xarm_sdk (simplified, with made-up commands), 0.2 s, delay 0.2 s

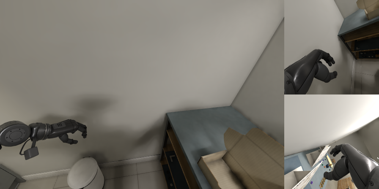R -214 -814 448, -54 7 -84, -69 -60 40, 65, tips 15 6 124, 23 87 126, 6 86 125, -10 40 66, -21 39 59. L 382 298 183, 15 -14 -98, -70 69 -21, 25, tips 15 -27 124, 24 -67 125, 6 -66 125, -10 -40 66, -22 -39 60. Base. Head 0 35. Camera 77 -1 650, 82 0 -57, 0 -100 0
right.set_servo_cartesian([-214.5, -814.2, 448.2, 154.6, 22.0, -59.0])
right.set_gripper_position(577)
right.move_thumb(14.9, 6.4, 124.4)
right.move_index(23.3, 86.7, 125.6)
right.move_middle(6.1, 86.4, 125.4)
right.move_ring(-10.0, 40.4, 65.7)
right.move_little(-21.1, 39.4, 59.4)
left.set_servo_cartesian([382.4, 297.9, 183.2, -168.0, 0.1, -134.6])
left.set_gripper_position(222)
left.move_thumb(15.3, -26.5, 124.4)
left.move_index(23.5, -66.7, 125.5)
left.move_middle(6.5, -66.4, 125.5)
left.move_ring(-9.9, -40.1, 66.0)
left.move_little(-21.5, -38.9, 59.8)
base.move(0.0, 0.0, 0.0)
head.move(0.0, 34.9)

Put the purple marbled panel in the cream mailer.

right.set_servo_cartesian([-215.4, -814.1, 448.1, 154.7, 21.9, -59.0])
right.set_gripper_position(579)
right.move_thumb(15.1, 5.7, 124.5)
right.move_middle(6.2, 86.6, 125.0)
right.move_ring(-10.1, 40.4, 65.7)
right.move_little(-20.7, 39.4, 59.6)
left.set_servo_cartesian([381.8, 297.9, 183.4, -168.0, 0.1, -134.6])
left.set_gripper_position(223)
left.move_thumb(14.8, -26.6, 124.4)
left.move_middle(6.5, -66.6, 125.6)
left.move_ring(-10.0, -40.9, 66.0)
left.move_little(-20.7, -39.2, 59.4)
base.move(1.1, -8.9, 6.1)
